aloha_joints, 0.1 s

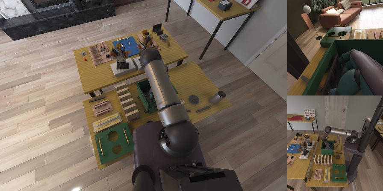R joints -9 84 -28 72 -137 -93 55, 380 -15 152, -70 -21 -68, -28 96 -1, 42, tips 16 8 124, 16 84 125, 7 45 62, -10 43 56, -22 42 51. Torso joints 835. Base. Camera 7 145 981, 46 -7 -88, -14 -99 0
[-0.157, 1.470, -0.489, 1.254, -2.388, -1.618, 0.966, 0.43, 0.016, 0.008, 0.124, 0.016, 0.084, 0.125, 0.007, 0.045, 0.062, -0.010, 0.043, 0.056, -0.022, 0.042, 0.051, 0.835, 0.000, 0.000, 0.000]

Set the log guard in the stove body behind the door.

[-0.157, 1.475, -0.489, 1.249, -2.387, -1.617, 0.968, 0.28, 0.020, 0.039, 0.119, 0.018, 0.054, 0.119, 0.007, 0.045, 0.063, -0.010, 0.043, 0.056, -0.021, 0.042, 0.051, 0.835, 0.000, 0.000, 0.000]
